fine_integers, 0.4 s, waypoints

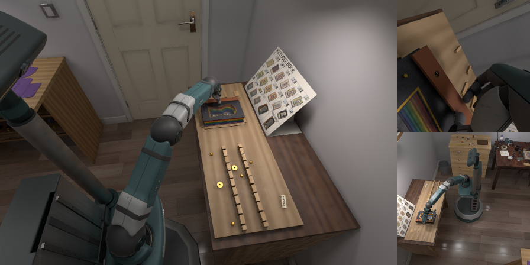R 510 627 80, 41 -4 -91, 12 99 1, 11, tips 17 27 107, 18 62 108, 6 44 67. Base. Camera 268 -174 811, 9 63 -77, 99 -17 -2
50973,62717,7984,1589,27143,-269,1090,1712,2720,10678,1779,6204,10801,636,4415,6658,0,0,0

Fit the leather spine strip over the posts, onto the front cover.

50997,62708,7409,1591,27139,-277,0,1588,2973,10549,1880,5720,10586,638,4415,6670,-1,0,4
